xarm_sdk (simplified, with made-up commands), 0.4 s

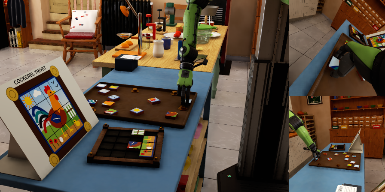R 195 -452 23, 0 0 -100, 99 -10 0, 56, tips 15 11 124, 24 82 126, 6 82 125, -10 40 66. Base. Camera 1623 -422 605, -92 -14 -37, -16 99 1
arm.set_servo_cartesian([195.3, -451.6, 22.9, 179.9, 0.0, 84.1])
arm.set_gripper_position(493)
arm.move_thumb(15.1, 11.5, 124.5)
arm.move_index(23.8, 82.3, 125.6)
arm.move_middle(6.4, 82.1, 125.2)
arm.move_ring(-9.9, 40.3, 65.7)
base.move(0.0, 0.0, 0.0)

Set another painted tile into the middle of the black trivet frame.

arm.set_servo_cartesian([194.3, -451.5, 22.7, 180.1, -0.2, 84.0])
arm.set_gripper_position(407)
arm.move_thumb(15.1, 16.5, 124.5)
arm.move_index(23.8, 77.3, 125.6)
arm.move_middle(6.4, 77.2, 125.2)
arm.move_ring(-9.9, 40.3, 65.8)
